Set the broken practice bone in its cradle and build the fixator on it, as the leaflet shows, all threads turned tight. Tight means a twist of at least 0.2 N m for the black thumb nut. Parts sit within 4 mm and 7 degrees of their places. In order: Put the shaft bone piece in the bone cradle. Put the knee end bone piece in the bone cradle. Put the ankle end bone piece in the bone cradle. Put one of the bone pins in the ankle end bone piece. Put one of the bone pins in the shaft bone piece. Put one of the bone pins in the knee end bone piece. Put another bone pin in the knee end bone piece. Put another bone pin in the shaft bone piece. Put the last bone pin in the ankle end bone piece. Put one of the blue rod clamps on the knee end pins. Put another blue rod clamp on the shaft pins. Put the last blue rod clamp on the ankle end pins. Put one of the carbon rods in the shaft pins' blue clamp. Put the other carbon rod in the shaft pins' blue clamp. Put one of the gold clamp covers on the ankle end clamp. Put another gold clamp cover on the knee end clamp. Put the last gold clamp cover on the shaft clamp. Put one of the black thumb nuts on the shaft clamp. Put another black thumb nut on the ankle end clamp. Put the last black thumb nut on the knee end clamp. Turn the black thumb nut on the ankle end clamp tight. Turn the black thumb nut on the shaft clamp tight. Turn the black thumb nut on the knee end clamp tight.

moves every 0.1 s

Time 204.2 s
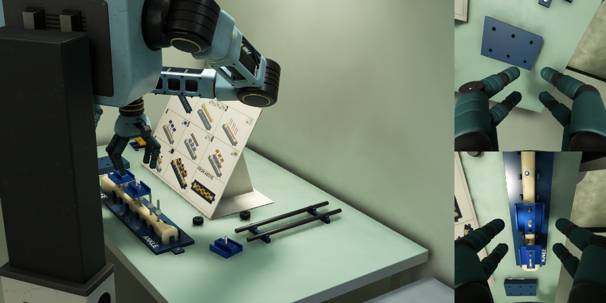C522 R446670639500600501414500448061t518461631i519539631m481539631r481461631e520613621 L401670709501600500436500423025t519520631i519480631m481481631r481520631e341575682

B487508474
B477514456
B470518443
B466521436
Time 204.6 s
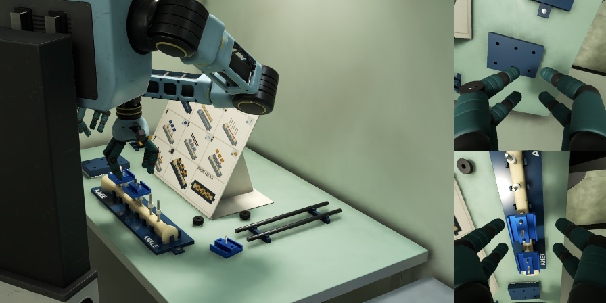C522 R444670631499600501409500458061t518461631i519539631m481539631r481461631e516613604 L407671705500600500428500431025t519520631i519480631m481481631r481520631e344575684

B466521434
B469520439
R502500502 B475516449
B483511465
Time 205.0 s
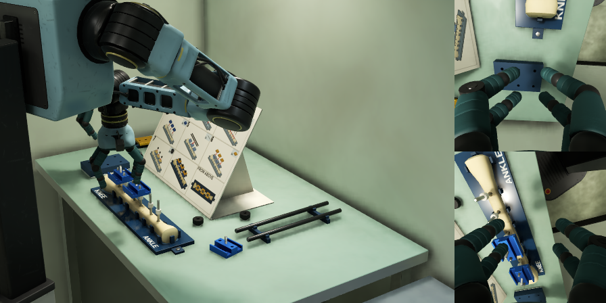C522 R438670618500600501403500474061t518461631i519539631m481539631r481461631e505613580 L415670697501600500417501445025t519520631i519480631m481481631r481520631e351575689

B492505484
hold
hold
hold
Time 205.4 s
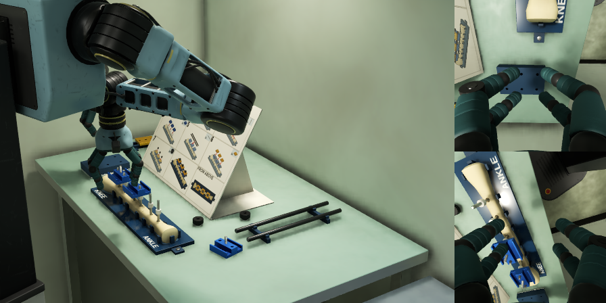C522 R438670617500600501403500477061t518461631i519539631m481539631r481461631e503613576 L417671697500600500415500447025t519520631i519480631m481481631r481520631e352575689

hold
hold
hold
hold
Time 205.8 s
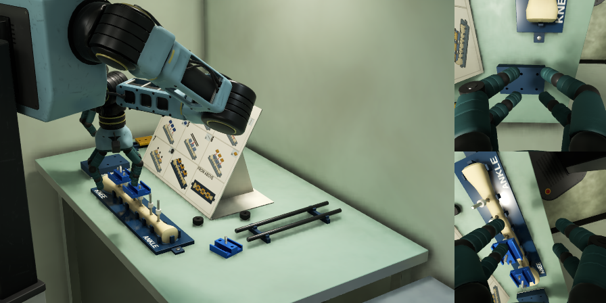C522 R438670617500600501403500477061t518461631i519539631m481539631r481461631e503613576 L416670697501600500415501447025t519520631i519480631m481481631r481520631e351575689

hold
R513500495500497500500
R525500491500494499500
R542500485500490499500
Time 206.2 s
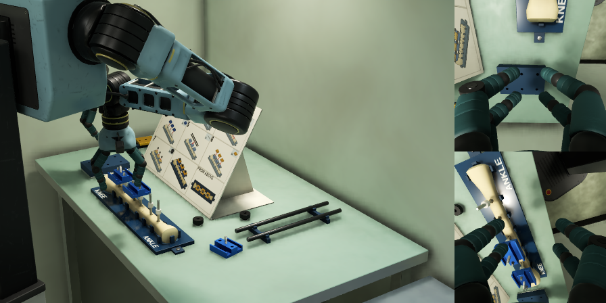C522 R441670616500600501403500474061t518461631i519539631m481539631r481461631e506612574 L416671697501600500415500447025t519520631i519480631m481481631r481520631e351575689

R554500481500487499500
R564500478501484499500
R568502476501483498500
R569507476500483498500
